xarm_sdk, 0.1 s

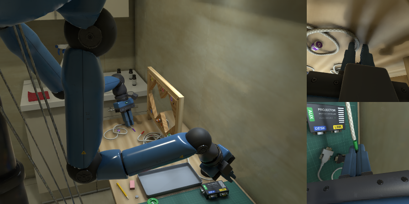R 412 -452 120, 56 -27 -78, 74 -24 62, 5. L 564 161 17, -3 -40 -91, 100 -8 0, 15. Base. Camera -307 -719 731, 69 58 -43, 65 -76 2
right.set_servo_cartesian([412.0, -452.4, 120.4, 141.5, 3.4, 69.1])
right.set_gripper_position(45)
left.set_servo_cartesian([564.4, 161.0, 16.7, 180.0, 23.9, 85.2])
left.set_gripper_position(132)
base.move(0.0, 0.0, 0.0)

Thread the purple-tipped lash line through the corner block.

right.set_servo_cartesian([443.6, -396.6, 98.4, 143.4, 1.6, 70.1])
right.set_gripper_position(0)
left.set_servo_cartesian([564.4, 160.8, 15.1, 180.0, 24.0, 85.0])
left.set_gripper_position(15)
base.move(0.1, -0.1, 0.0)
